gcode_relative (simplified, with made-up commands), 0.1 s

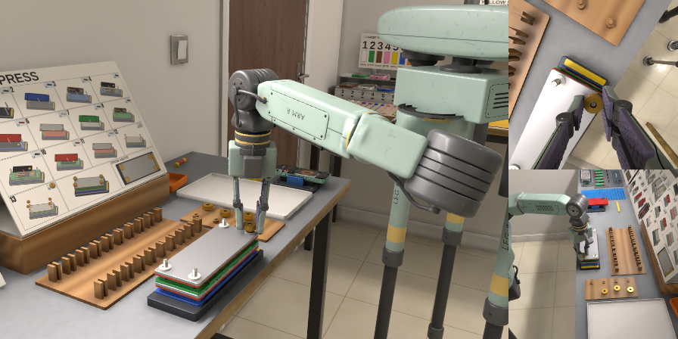R 564 -122 937, 0 -1 -100, -86 51 0, 24. Base. Camera 1034 572 1306, -54 -78 -31, -83 56 3

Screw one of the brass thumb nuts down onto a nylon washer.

G91 G1 X-0.3 Y-0.4 Z0.0 A0.1 B-0.2 C-13.0 S18.5
